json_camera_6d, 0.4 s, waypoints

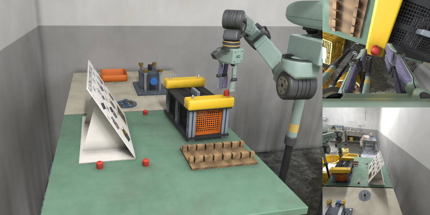R 253 -84 1179, -2 93 36, -52 -32 80, 42. Base. Camera 549, 2 -94 -35
{"arm": {"position": [0.253, -0.084, 1.179], "rotation": [-0.856, 0.167, -0.489, -0.516, -0.315, 0.796], "gripper": 0.042}, "base": [0.000, 0.000, 0.000]}

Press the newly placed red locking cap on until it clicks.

{"arm": {"position": [0.252, -0.090, 1.180], "rotation": [-0.856, 0.161, -0.492, -0.517, -0.310, 0.798], "gripper": 0.042}, "base": [0.000, 0.000, 0.000]}
